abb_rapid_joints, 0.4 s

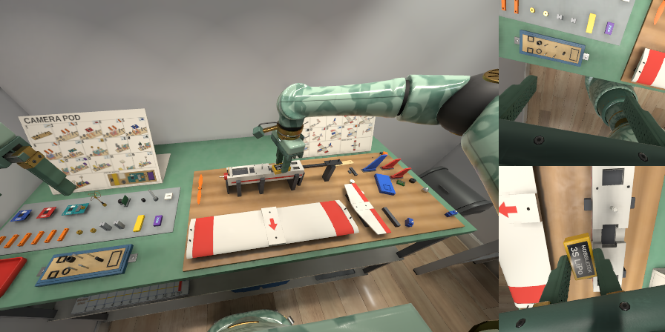R joints 108 34 -109 94 126 -91 -16, 510 -169 174, -2 1 -100, 98 19 -2, 30. L joints 138 74 -110 122 154 -126 93, 366 342 330, 0 0 -100, 0 -100 0, 110. Torso joints 328. Base. Head -8 46. Camera 150 -11 564, 69 -10 -72, -14 -99 0
T_ROB_R: MoveAbsJ [107.8,33.6,-109.2,93.6,126.2,-91.3,-16.4], vmax, fine, tool0;
T_ROB_R: g_MoveTo 29.8;
T_ROB_L: MoveAbsJ [138.3,73.9,-109.5,122.3,154.4,-125.8,93.0], vmax, fine, tool0;
T_ROB_L: g_MoveTo 110.0;
Set_torso [327.6];
Set_base [0.0,0.0,0.0];
Set_head [-7.9,46.1];

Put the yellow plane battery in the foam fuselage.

T_ROB_R: MoveAbsJ [105.9,14.9,-108.2,76.9,129.8,-90.9,-7.0], vmax, fine, tool0;
T_ROB_R: g_MoveTo 0.0;
T_ROB_L: MoveAbsJ [138.4,74.0,-109.5,122.3,154.5,-125.8,93.0], vmax, fine, tool0;
